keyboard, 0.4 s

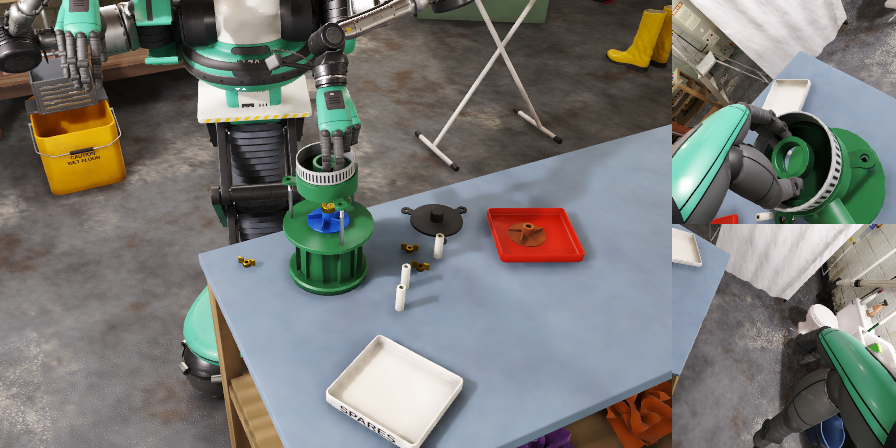R -437 542 1164, -1 100 -1, 14 -1 -99, 96, tips 15 -12 123, 21 106 124, 4 106 125, -13 107 122, -28 104 102. L -10 689 1085, -1 100 0, -20 0 98, 42, tips 15 -19 124, 25 -77 125, 5 -74 125, -10 -43 56, -22 -42 51. Base. Camera 1782, 0 61 79, 100 -1 0

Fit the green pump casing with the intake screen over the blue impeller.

L> d1 f8 s2 j1 x15 index -1 1 0 middle 0 -1 1
